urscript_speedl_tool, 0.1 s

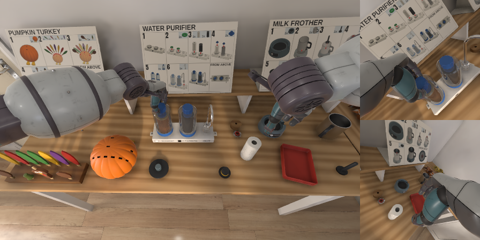R 307 433 312, 0 100 0, 89 0 47, 72, tips 21 12 153, 30 104 155, 6 105 155. L -109 516 485, 1 100 0, -27 0 -96, 37, tips 20 -29 153, 30 -88 155, 5 -85 154. Camera 741, -3 79 62, 100 4 0

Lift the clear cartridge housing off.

speedl(in_tool([0.000, 0.000, 0.000, 0.00, 0.00, 0.00]), a=5) # right
rq_move(100) # right
set_thumb([0.000, 0.000, 0.000]) # right
set_index([0.000, 0.000, 0.000]) # right
set_middle([0.000, 0.000, 0.000]) # right
speedl(in_tool([0.002, 0.003, 0.008, -0.06, 0.01, -1.49]), a=5) # left
rq_move(207) # left
set_thumb([0.000, 0.000, 0.000]) # left
set_index([0.000, 0.000, 0.000]) # left
set_middle([0.000, 0.000, 0.000]) # left
